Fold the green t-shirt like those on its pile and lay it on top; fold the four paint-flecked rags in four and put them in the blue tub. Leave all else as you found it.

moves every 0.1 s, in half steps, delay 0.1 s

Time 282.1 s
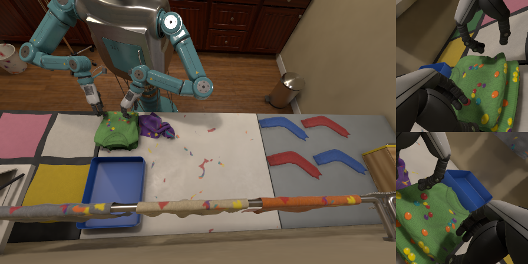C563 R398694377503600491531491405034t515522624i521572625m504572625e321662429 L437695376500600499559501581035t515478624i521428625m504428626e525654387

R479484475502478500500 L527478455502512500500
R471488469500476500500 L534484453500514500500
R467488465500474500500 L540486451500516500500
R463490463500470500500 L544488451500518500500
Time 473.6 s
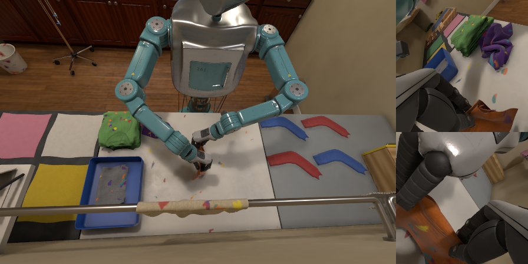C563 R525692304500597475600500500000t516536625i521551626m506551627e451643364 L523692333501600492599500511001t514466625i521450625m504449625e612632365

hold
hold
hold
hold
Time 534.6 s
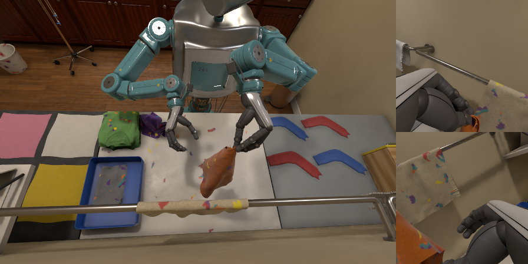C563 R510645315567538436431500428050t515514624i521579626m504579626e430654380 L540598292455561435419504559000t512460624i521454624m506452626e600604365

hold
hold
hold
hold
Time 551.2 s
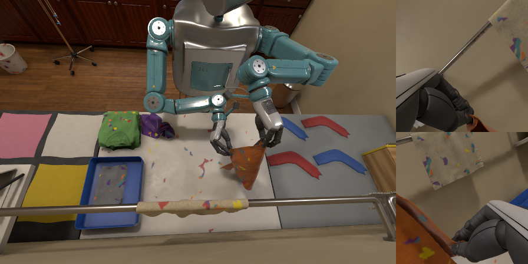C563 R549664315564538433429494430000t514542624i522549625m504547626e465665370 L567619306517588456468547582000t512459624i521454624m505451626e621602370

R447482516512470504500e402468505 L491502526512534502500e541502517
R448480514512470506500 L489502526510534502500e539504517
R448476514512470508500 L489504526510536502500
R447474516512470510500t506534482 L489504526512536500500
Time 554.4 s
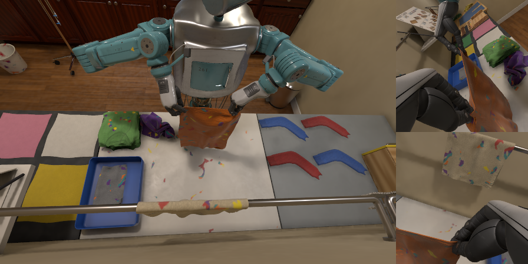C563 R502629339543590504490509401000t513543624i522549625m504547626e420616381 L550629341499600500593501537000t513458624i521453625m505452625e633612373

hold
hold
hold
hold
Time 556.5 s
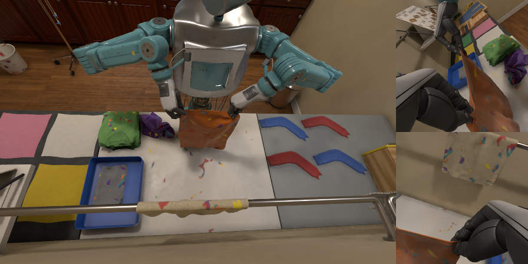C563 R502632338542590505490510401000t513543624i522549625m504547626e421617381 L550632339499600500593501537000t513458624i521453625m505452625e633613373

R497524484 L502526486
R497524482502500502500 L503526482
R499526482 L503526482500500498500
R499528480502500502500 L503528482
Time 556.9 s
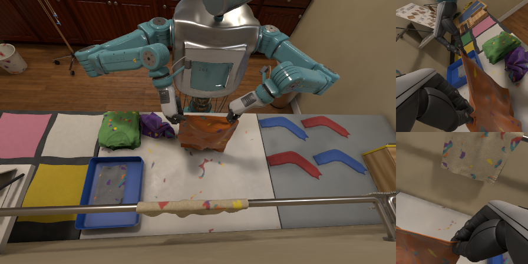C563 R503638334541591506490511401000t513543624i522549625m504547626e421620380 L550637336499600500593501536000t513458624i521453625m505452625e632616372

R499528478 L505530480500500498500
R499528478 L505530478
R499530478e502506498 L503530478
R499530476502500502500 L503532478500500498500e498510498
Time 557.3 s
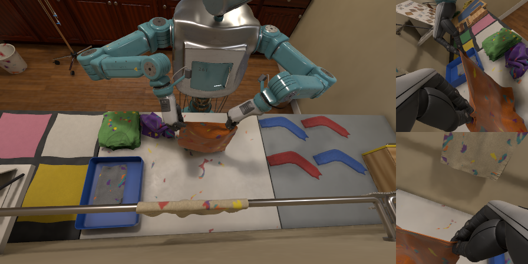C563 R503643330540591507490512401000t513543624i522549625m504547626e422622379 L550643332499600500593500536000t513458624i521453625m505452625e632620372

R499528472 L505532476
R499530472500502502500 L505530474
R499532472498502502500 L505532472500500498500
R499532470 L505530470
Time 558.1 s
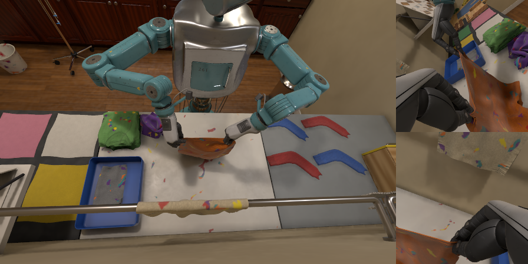C563 R503655320538592507490512401000t513543624i522549625m504547626e425626376 L550654322500600500594500535000t513458624i521453625m505452625e629624370

R499532468498500502500 L505530468500500498500
R499532468 L505530468
R499530468 L505530470
R499528470498502502500 L505530470
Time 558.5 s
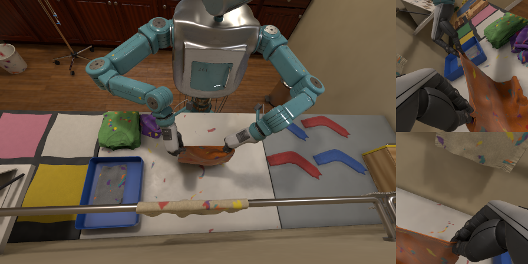C563 R504661313537593507490511401000t513543624i522549625m504547626e428630374 L550660315500600500594500534000t513458624i521453625m505452625e625628368

R499528470 L505530470500500498500
R499528472498500504500 L505530470
R497528472496500504500 L505528472
R499526472 L505526472
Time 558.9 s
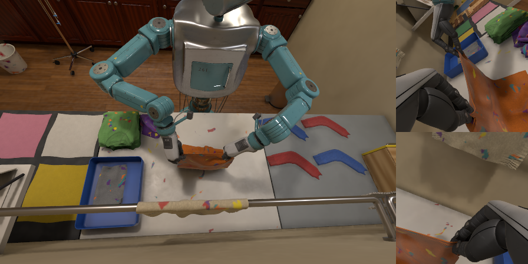C563 R504666307536593505490509401000t513543624i522549625m504547626e430632372 L551666309500600501594500534000t513458624i521453625m505452625e621631367

R499526472496500502500 L505526472500502498500
R499524474494500504500 L505526472
R499524476 L505524474
R499524476496502502500 L505522476
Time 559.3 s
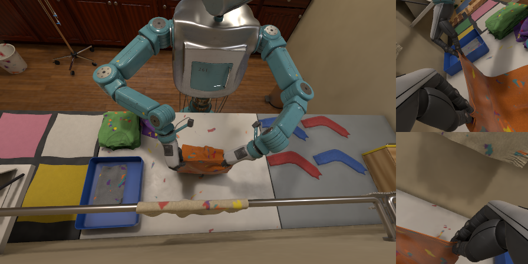C563 R504671302534594503490506401000t513543624i522549625m504547626e433634371 L551671304500600501594500533000t513458624i521453625m505452625e616632365

R499522476496502502500 L505522476
R499522478494500504500 L505522476
R499520480494500504500 L505520478
R499518482 L505518480
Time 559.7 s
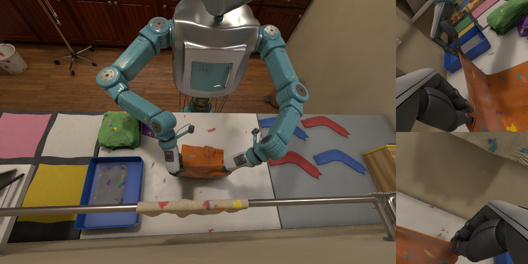C563 R504675298532595500490503401000t513543624i522549625m504547626e435636370 L551674300500600501594500533000t513458624i521453625m505452625e613633365

R497516482496500502500 L505518482
R499516484496500502500 L505516484498500498500
R498514486496500502500 L504514486
R498508490 L506510490
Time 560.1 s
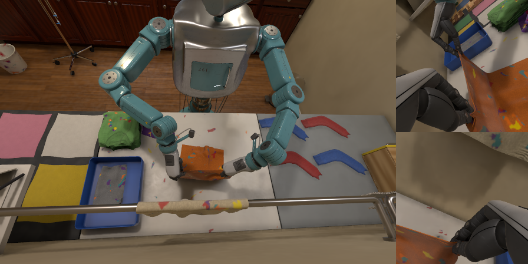C563 R504678294531595498490501400000t514543624i522549625m504547626e437637369 L551678296500600500594500533000t513458624i521453625m505452625e608634364

hold
hold
hold
hold
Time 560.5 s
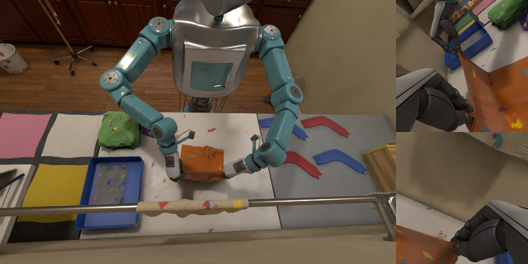C563 R504678294531595497491500400000t514543624i522549625m504547626e437638369 L551678295500600500594500533000t513458624i521453625m505452625e607634364

hold
hold
R496508508498502502500e492496504 L504506506
R497514516496502502500 L504512514500502498500
R497516522494502504500 L503518518
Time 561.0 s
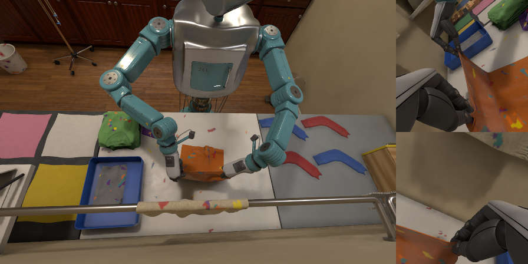C563 R504679295531595496490499401000t514543624i522549625m504547626e436637370 L551679296500600500595500533000t513458624i521453625m505452625e609635364

R497518526492502504500 L505520520e526508507
R497522528492502504500 L503522524502502500500e528510507
R497524532492502504500 L503524526e526514509
R499526534492502504500 L503528526500502498500
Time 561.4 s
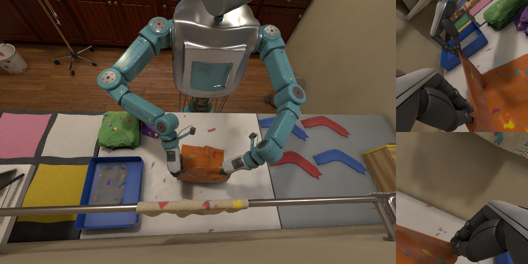C563 R504683300528595491489494401000t513543624i522549625m504547626e433640372 L551683301499600500595501531000t513458624i521453625m505452625e614638365

R499526534490502504500 L503528528500502498500
R499530536490504506500 L503532530500504498500
R499532536490504506500 L503532528
R499532538490504506500 L503534530502504498500
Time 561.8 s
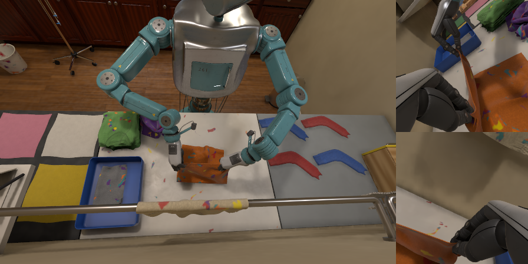C563 R504688307525595484487487402000t513543624i522549625m504547625e430644375 L551688307499600500596501529000t513458624i521453625m505452625e618642368

R499534540490502504500 L503532530502504498500
R499534538490504504500 L503534530500506498500
R501534538488504506500 L505536528
R501536538488504506500e502524510 L505538528500506498500
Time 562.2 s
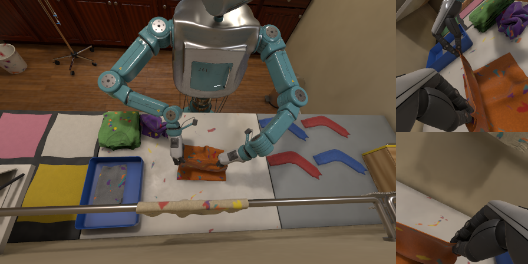C563 R504694314522595476485479403000t513543624i522549625m504547625e429650379 L550695313500600500597500525000t513458624i521453625m505452625e622646370

R501536538488504506500 L505538528500506500500
R501536538490504506500 L505538528500506500500
R503536536490504506500 L503536526500506498500
R503536536490506504500 L505536526502506498500e510510508
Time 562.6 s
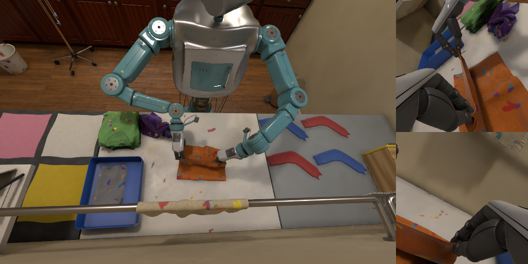C563 R504701321517593468484471406000t513543624i522549625m504547625e430655381 L551702318499600500598501521000t513458624i521453625m505452625e624650373

R501536536490506504500 L505534526502506498500
R503534536490504504500 L505532524500506498500
R501532534492504504500 L503530524500506498500
R501530532492504504500 L503530522500506498500
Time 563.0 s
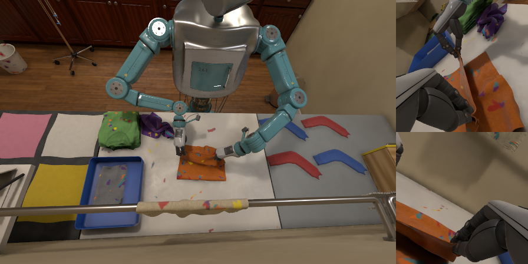C563 R505708328513591461482464409000t513543624i522549625m504547625e432662384 L551709324499600500599501517000t513458624i521453625m505452625e626653374

R501528530492504504500 L503528522500506498500
R501528528492504504500e512520506 L505526520500506498500
R501526526494504504500 L505522518
R501522522494502504500 L503520516500504498500
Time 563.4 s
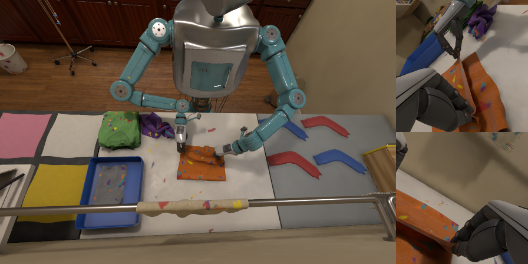C563 R505714334509589456480459411000t513543624i522549625m504547625e434666385 L551714328500600500599500513000t513458624i521453625m505452625e627655376

R501520520496502502500 L504518514500504498500
R500512514
L504506502
L504502500
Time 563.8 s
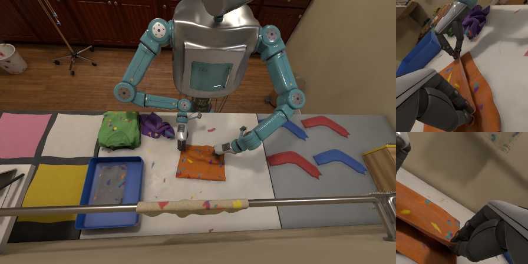C563 R505716337508589454480456412000t513543624i522549625m504547625e435668386 L551716330500600500599500511000t513458624i521453625m505452625e627656377

R500502502
hold
hold
R500502502498500500500 L504498502
L504494506500502500500
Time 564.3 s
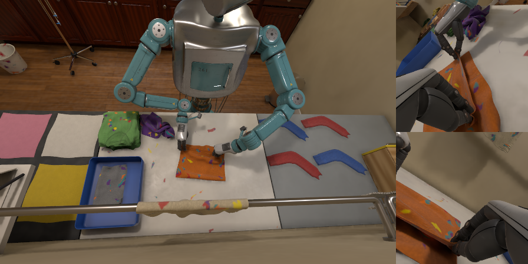C563 R505717337508589454480456412000t513543624i522549625m504547625e435668386 L551716330500600500599500511000t513458624i521453625m505452625e627656377

R500500504 L506490508
L506490510500504498500
R500500506498500500500 L506490510
L506494512500504498500
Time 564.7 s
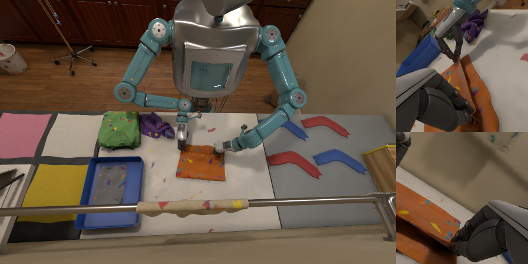C563 R505716337507588453480455413000t513543624i522549625m504547625e435669387 L551714333500600500600500508000t513458624i521453625m505452625e629655378

R500502506 L505496516500504498500
L505500520500504498500
R500500506 L505502520500504498500
R500500506 L505504518500504498500
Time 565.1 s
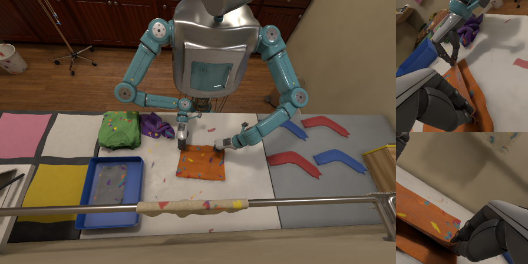C563 R505716338507588453480455413000t513543624i522549625m504547625e435669387 L552713336500600500600500505000t513458624i521453625m505452625e631655379

R498502506 L502506512502504498500
L500510504502504500500t507467483i496523487m500512493
R498502504498500500500 L496516498500504500500
R500502504 L494518496
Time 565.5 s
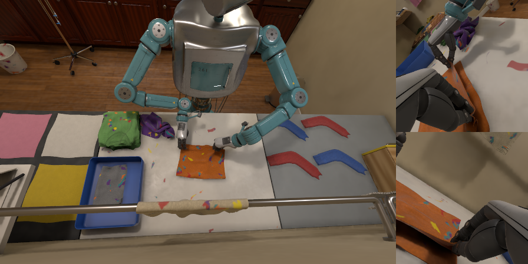C563 R505716338507588453480455413000t513543624i522549625m504547625e435669387 L551715338499600500600501503000t513457624i522453625m504453625e631656379

R500504506 L494516496500502498500
R500504504500500500500 L492512496500502498500
R500502504 L492510496
L492508496500502500500
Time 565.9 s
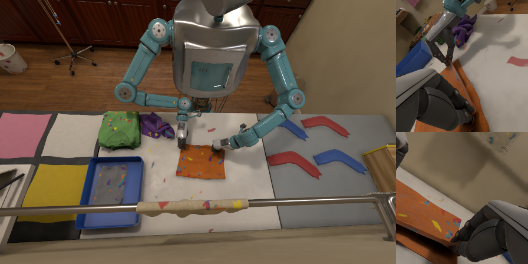C563 R505717339507588453480455413000t513543624i522548625m504547625e435670388 L549718337500600500600500501000t513457624i522453625m504454625e628658378

hold
hold
hold
R500502502t505530485i497480490m501490494 L504500500t506472486i496519490m501507495
Rt503513493i499494496m501501497 L508500500t504490495i499501499m500493501
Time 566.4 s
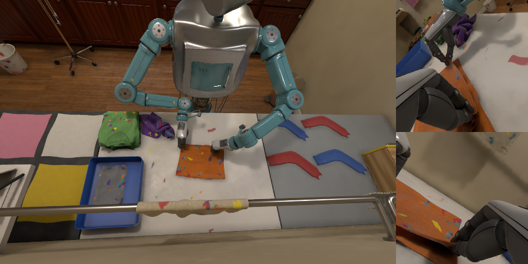C563 R505717340507588453480455413000t514543624i522549625m504547625e435670388 L549718337500600500600500500000t513457624i522453625m504454625e627658378

R500500504t502493500i500509500m500511499 L510500500t502512501i501485501m500481501
Rt501486501i500514501m499513500 L510500500t502522501i500478501m500478502
R500500504t501485501i499516500m499515501 L510500500t504525501i499478500m501483500
R500500504i499510500m499509501 L510500500t502515500i498485499m502488499
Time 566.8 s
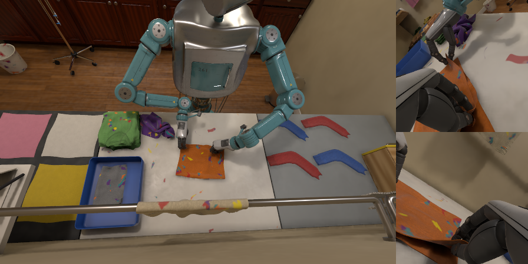C563 R505717340507588453480455413009t515535624i522559626m505559625e435670388 L551718337500600500600500500019t514470624i522437626m503436626e629658379

R500500508t500497500i499504500m499504500 L508500500t500504500i499495500m501495500
R498498514i500499500 L508500502
R495498518i500499500 L508500502
R495496518 L510500500t500499500
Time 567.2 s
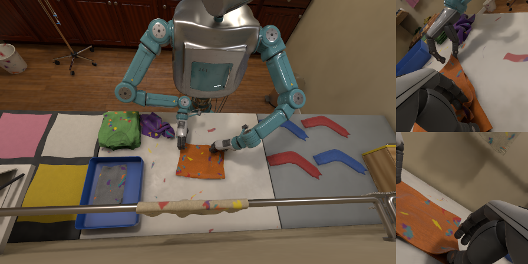C563 R504717342507588452480455413021t515529624i521565625m504565625e434670389 L553718337500600500600500500036t515479624i521428626m504428626e630658379

R495494516 L510502500t500499500
R497492516 L510500500e508492500
R497492516 L508490500
R495492516e498496500 L506482500
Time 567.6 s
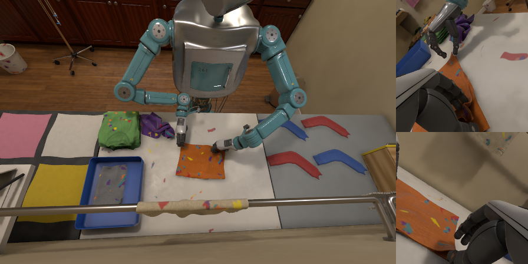C563 R504716345507588452480455413021t515529624i521564625m504565625e433671390 L555718337500600500600500500035t515478624i521428626m504428626e631657380

L502486500
hold
R500500500 L500500500
hold
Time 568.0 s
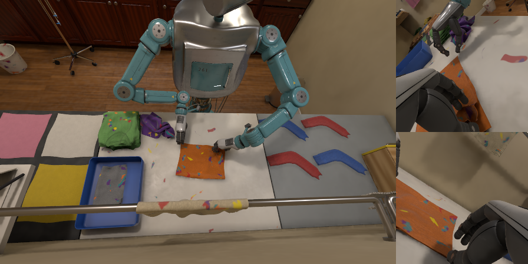C563 R503715347507588452480455413021t515529624i521564625m504565625e433670390 L555716337500600500600500500034t515478624i521428626m504429626e632656380

hold
R500470496508490500500t500494500i500506500m500506500 L500476500t500505500i500495500m500495500
R498444492518478501500t500489500i500511500m500511500 L498456500t500511500i500489500m500489500
R498446488520472503500t500484500i500516500m500516500 L494458500t500513500i500487500m500487500
R500466486518470503500t500484500i500516500m500515500 L490474500
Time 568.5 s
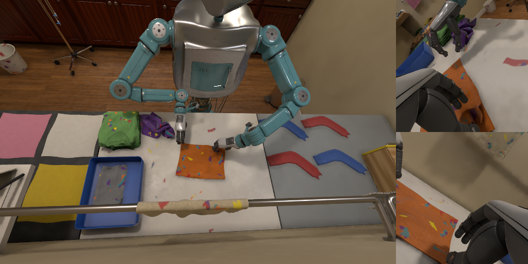C563 R503708347511591460489461408035t515522625i521572625m504572625e427662389 L555710337500600500600500500048t515484625i521421626m504421626e633653379

R501478478516470505500e468440491 L490484500
R501482470514468506500 L488486500
R503484464512466508500 L484488499
R505486460512466508500 L482490499
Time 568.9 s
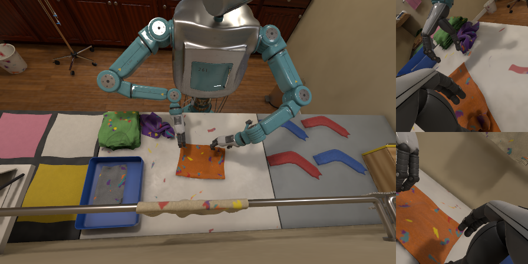C563 R503704343514595472509471405061t515509625i521585625m504584625e422653387 L553707337500600500600500500061t515491624i521415626m504415626e633652378

R505490456512466510500 L482492501500500502500
R506492454510464510500 L482494501
R507494456508464512500 L480496499
R509496458506464512500 L480498499
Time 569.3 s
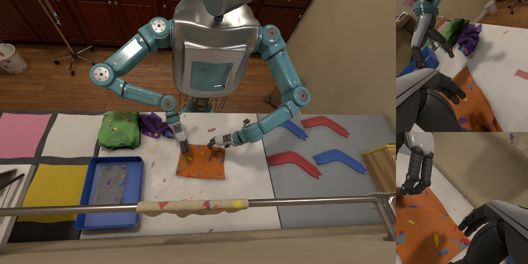C563 R505702335513598483535480408062t515508625i521585625m504585625e420644384 L549705337499600500600501500061t515491624i521415626m504415626e630652377

R511500456504464512500e519460469 L482498499
R516500454504464512500 L482498499
R518500455502464512500 L482498499
R521502455500464512500 L480500499
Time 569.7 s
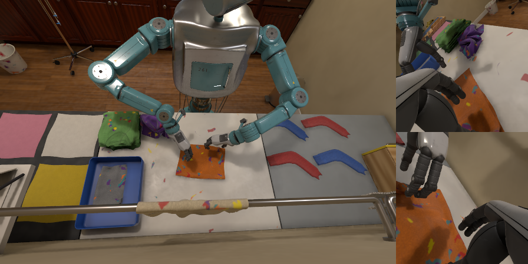C563 R507701325507599490562488422062t515508625i521585625m504585625e426634376 L545705337499600500600501500061t515491624i521415626m504415626e627652375

R523502457500462512500 L480500499
R525502459498462512500 L480498499
R527502463496464512500 L480498499
R529504467496464512500 L478500499
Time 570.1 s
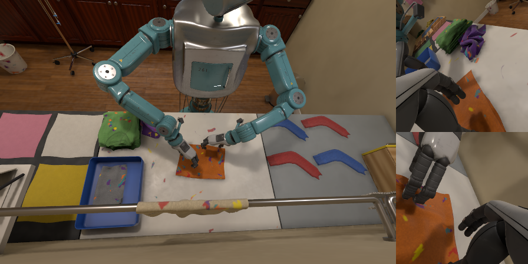C563 R511702317502599490579493439062t515508625i521585625m504585625e434628370 L541705337499600500600501500061t515491624i521415626m504415626e624652374

R531504473496462510500 L478502497
R535506479496462508500 L476502497
R539512485494464508500 L476504499e480496491
R542518487494464506500 L474506501
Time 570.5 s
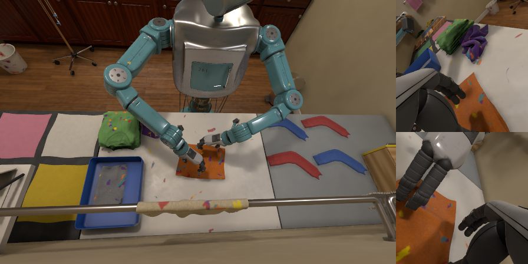C563 R518703310497599487592497462062t515508625i521585625m504585625e444627364 L537705336499600500600501500061t515491624i521415626m504415626e621653372

R546520492494464504500 L474510499
R546522494494466504500 L474512499
R530514497496478502500 L484508499
hold
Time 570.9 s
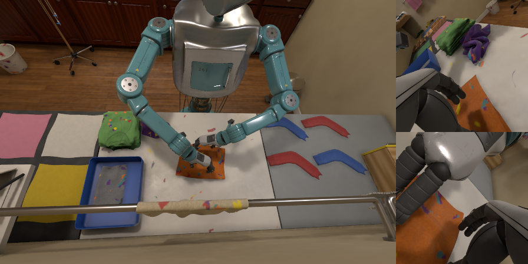C563 R528707308498598482599500488062t515508625i521585625m504585625e455636361 L531707336499600500600501500061t515491624i521415626m504415626e615653371

hold
hold
R500500498
hold
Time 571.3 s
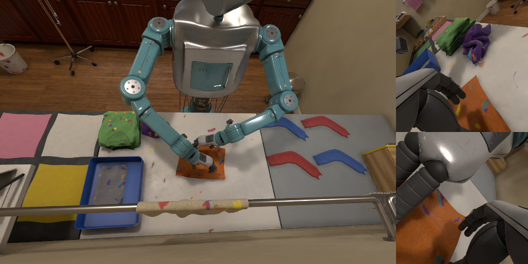C563 R529707308498598481599500490062t515508625i521585625m504585625e455636361 L530707336499600500600501500061t515491624i521415626m504415626e615653371

hold
R500514502 L500514500500502500500
R500528502 L502526502
R498534500500498500500 L502534502500504500500
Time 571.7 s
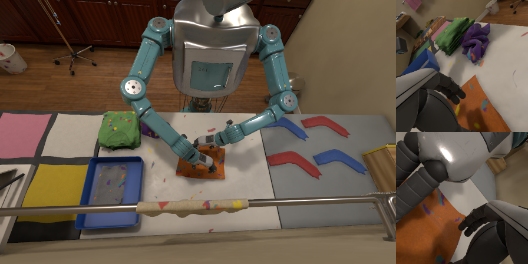C563 R529710308498598482599500490062t515508625i521585625m504585625e455638362 L530710336499600500600501499061t515491624i521415626m504415626e615654371

R498532500e508516500 L502534502
R500534502 L500534502500504500500
R500532500498498500500 L502532502
R500524500 L500524502
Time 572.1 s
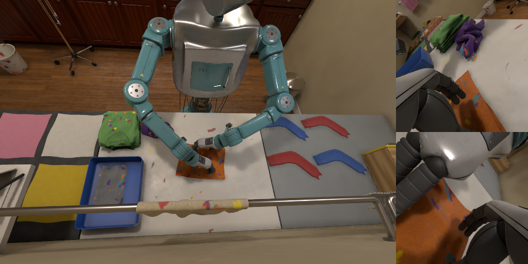C563 R528716308499598481600500491062t515508625i521585625m504585625e457641362 L531716337499600500600501497061t515491624i521415626m504415626e614657372

R498518500 L500518500
R500514500 L500514500
R500512500 L500512502
R500508500 L500508500
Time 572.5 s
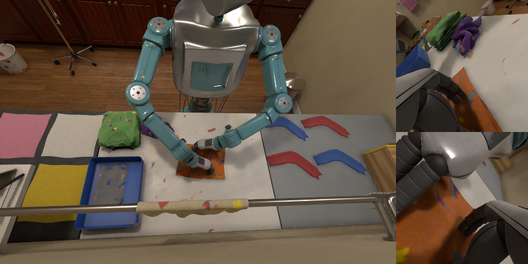C563 R528720308499598481600499492062t515508625i521585625m504585625e458645363 L531720337499600500600501497061t515491624i521415626m504415626e613660373

hold
hold
Rt500503500i500497500m500497500 Lt500496500i500502500m500503500
Rt500506500i500495500m500495500 Lt500494500i500504500m500505500
Ri500495500 Li500504500m500505500
